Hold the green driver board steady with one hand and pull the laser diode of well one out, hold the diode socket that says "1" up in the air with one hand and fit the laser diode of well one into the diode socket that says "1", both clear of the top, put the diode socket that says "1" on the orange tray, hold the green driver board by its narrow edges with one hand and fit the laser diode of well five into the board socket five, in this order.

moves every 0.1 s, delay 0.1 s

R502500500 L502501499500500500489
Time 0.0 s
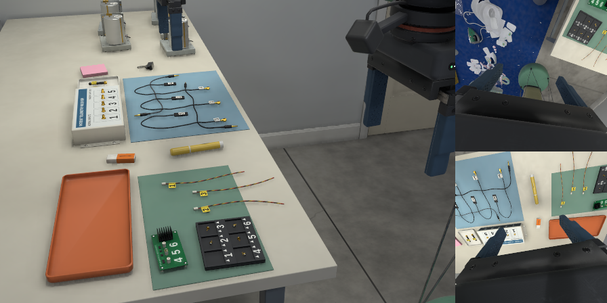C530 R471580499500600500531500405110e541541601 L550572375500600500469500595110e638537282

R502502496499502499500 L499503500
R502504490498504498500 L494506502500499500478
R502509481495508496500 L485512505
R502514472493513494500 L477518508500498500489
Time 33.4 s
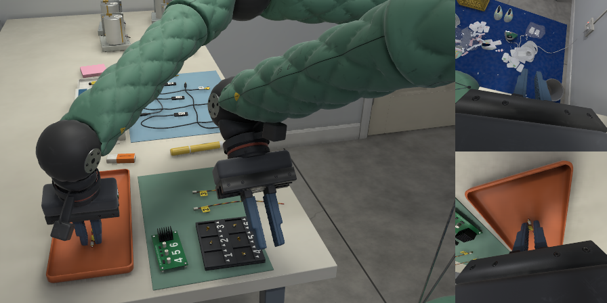C530 R441641417495596526402500482012e512554503 L515618385521568429404500472016e578518338

R502484497
R503480497496499499540 L501500501500500500493
R505478497491499497540e499498520 L501501503
R507480499484499495527 L498504509
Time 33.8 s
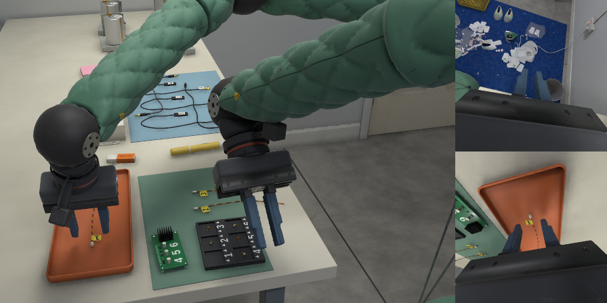C530 R442635416496597522402500481050e512551505 L515618386521568429404500472009e577518338

R510484498476498493500 L495508517
R511489501470498492500 L492511528e475515533
R512490502465498491500 L489514538e471516542
R513491502463498490500 L487516542
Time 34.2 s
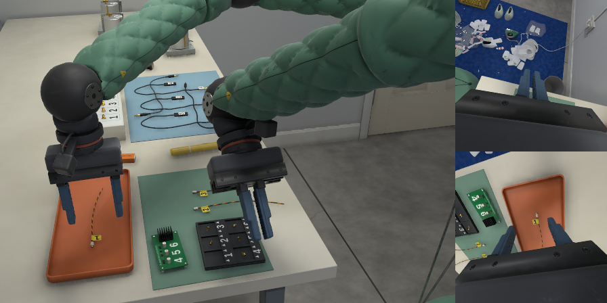C530 R446628416506599487403503478066e511552524 L512622395521568429404501472008e573521344

R514492501463498490500 L487518542501500501500
R515493501463498491500 L489519537
R514494502464498492500 L492517528
R511498504467499492500e514563539 L495517519e481521534
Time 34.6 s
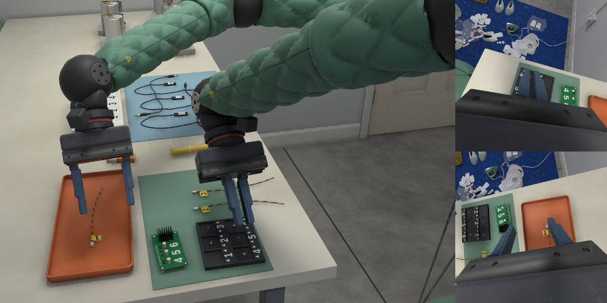C530 R451625417519578440404502473066e513570549 L507629412521568430404500472008e564528358

R509503505472499493500e514558529 L497516511
R507506503479499496500 L499513504
R505511500488500498500 L501509499
R503511498494500499500 L502505498
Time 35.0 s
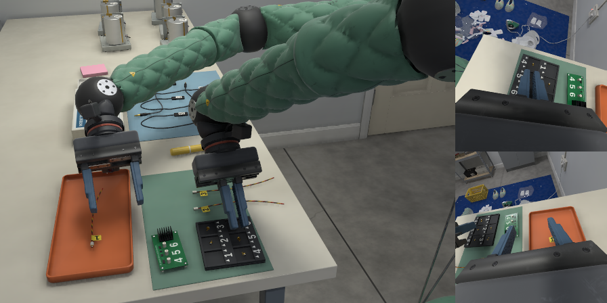C530 R454626419525550417404500471066e518590562 L505635417521568430404500472008e560532364

R502508498
R502506500
hold
hold
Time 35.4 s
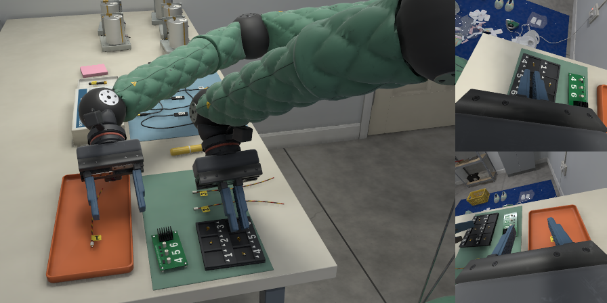C530 R455629419525547416404500471066e519595563 L505636416520568430404500472008e560533364

R501500499 L501500499
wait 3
R501500500
hold
hold
R501499500 L501501499
hold
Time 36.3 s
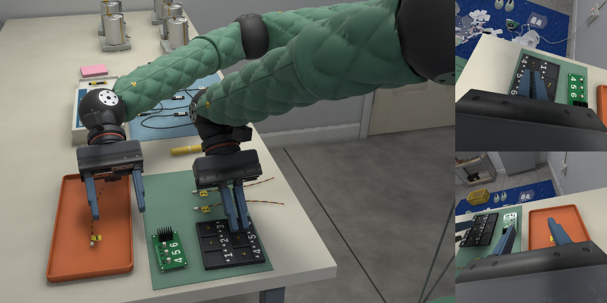C530 R455629419525547416404500471066e519595563 L505636416521568430404500472008e560533364

hold
L501501499500501500500
L501503500500502500500
L501505500500503500500
L501506500500503500500
